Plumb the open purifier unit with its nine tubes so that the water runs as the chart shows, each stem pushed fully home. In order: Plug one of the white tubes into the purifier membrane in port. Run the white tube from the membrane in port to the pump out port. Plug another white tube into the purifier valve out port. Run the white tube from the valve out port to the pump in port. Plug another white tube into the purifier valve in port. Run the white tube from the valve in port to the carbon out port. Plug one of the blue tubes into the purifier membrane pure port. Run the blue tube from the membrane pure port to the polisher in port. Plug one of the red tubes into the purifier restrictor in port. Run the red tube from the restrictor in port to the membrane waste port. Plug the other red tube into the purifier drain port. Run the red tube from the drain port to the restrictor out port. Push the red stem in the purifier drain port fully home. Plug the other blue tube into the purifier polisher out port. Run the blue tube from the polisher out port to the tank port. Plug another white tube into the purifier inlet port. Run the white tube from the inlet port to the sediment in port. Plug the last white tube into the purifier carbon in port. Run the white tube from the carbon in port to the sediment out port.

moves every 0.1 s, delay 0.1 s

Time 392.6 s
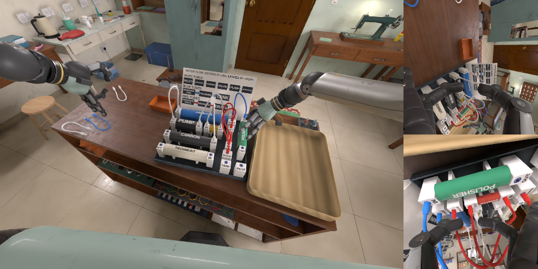C551 R556629375438577512466488407024t500478629i523603629m500520630r477603629e617546294 L415577369525567570535427558023t500521629i523398629m500480631r477397629e359548259 E506550

hold
hold
R498497483500504499500
R496494467501508499500
R497493460502509499500
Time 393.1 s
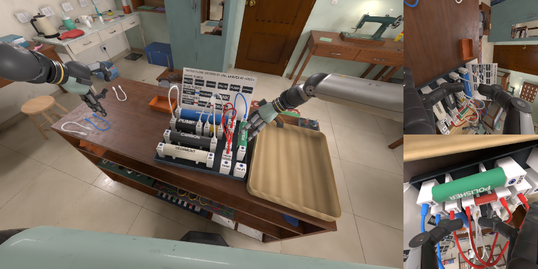C551 R555628367440578518459489410024t500478629i523603629m500520630r477603629e624545287 L415577369525567570535427558023t500521629i523398629m500480631r477397629e359548259 E506550

R496494460501508499500
R493496463501508499500e519498475
R490498467501508499500
R486500469500508499500
R484502470500507500500
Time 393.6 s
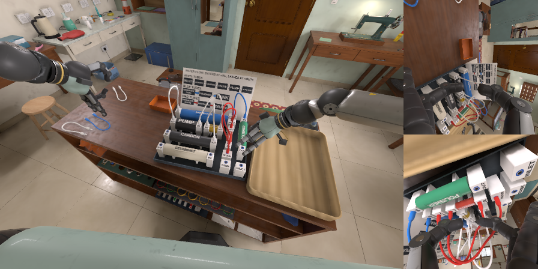C551 R549627349446579528445491417024t500478629i523603629m500520630r477603629e634545274 L415577369525567570535427558023t500521629i523398629m500480631r477397629e359548260 E506550

R483503470501507500500
R482503471501507500500
R482503472501507500500
R483503474501506500500
R490502483501504500500
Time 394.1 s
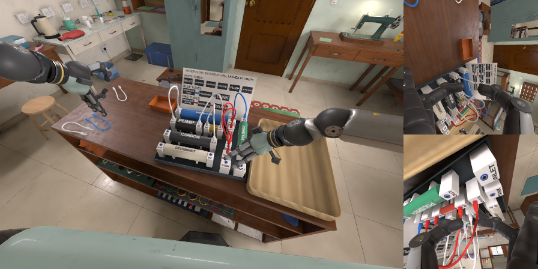C551 R540629336450579535435493424024t500478629i523603629m500520630r477603629e637548271 L415577369525567570535427558023t500521629i523398629m500480631r477397629e359548260 E506550

R497500494
hold
hold
R494507502499507500500e493499512
R487514505498514500500
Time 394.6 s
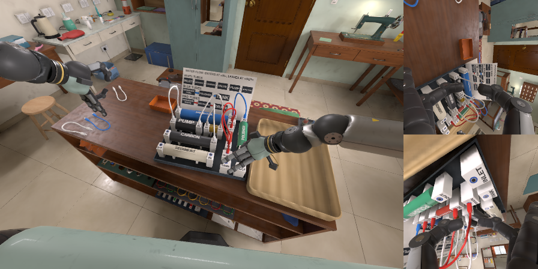C551 R539631335452579538431493428024t500478629i523603629m500520630r477603629e635549273 L415577369525567570535427558023t500521629i523398629m500480631r477397629e358548260 E506550

R485514508498513500500
R486511511499510500500
R488507512
R490505511500502500500
R494502507
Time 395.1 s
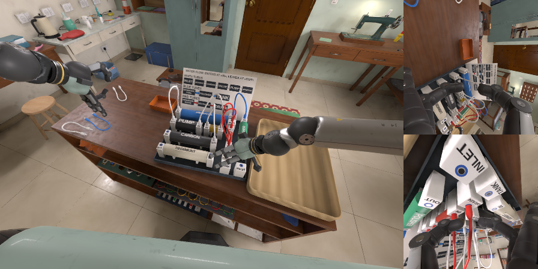C551 R531637342458580543421491440024t500478629i523603629m500520630r477603629e627551284 L415577369525567570535427558023t500521629i523398629m500480631r477397629e359548259 E506550

hold
hold
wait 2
R500499499t500502500m500499500
R500499498t500505500m500495500
hold
